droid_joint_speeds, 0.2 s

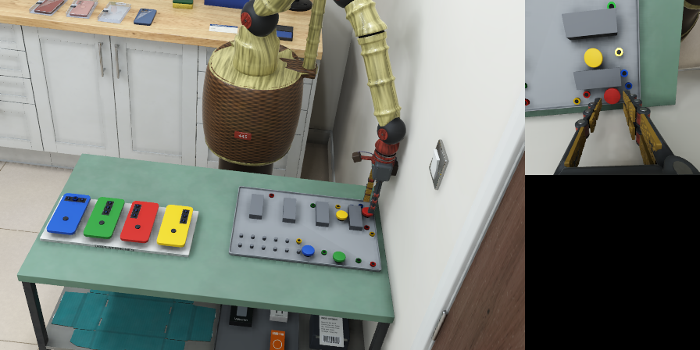R joints -49 37 31 81 0 31 -43, 435 463 61, 0 0 -100, -100 -3 0, 44. Torso joints 300. Base. Camera 1853 207 1220, -78 -6 -62, -14 99 9

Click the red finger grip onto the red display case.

[0.01, 0.09, 0.02, -0.04, 0.00, -0.07, -0.01, 0.67, 0.000, 0.000, 0.000, 0.00]
